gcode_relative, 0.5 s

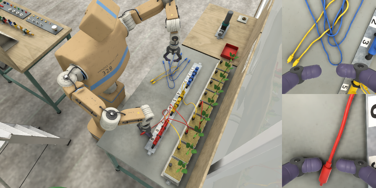R 431 -171 848, 0 0 -100, 98 -19 0, 18, tips 0 -17 130, 0 17 130. L 358 333 1035, 6 0 -100, 94 35 6, 18, tips 0 17 130, 0 -17 130. Base. Camera 641 -568 2083, -27 45 -85, 86 52 0

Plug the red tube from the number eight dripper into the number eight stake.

T1 G91 G1 X-0.2 Y-1.0 Z-0.1 A0.0 B0.0 C0.0 S3.4
T1 M100 (thumb) 0.0 6.6 -0.2
T1 M100 (index) 0.0 -8.0 -0.1
T2 G91 G1 X0.0 Y0.0 Z0.0 A0.0 B0.0 C0.0 S17.9
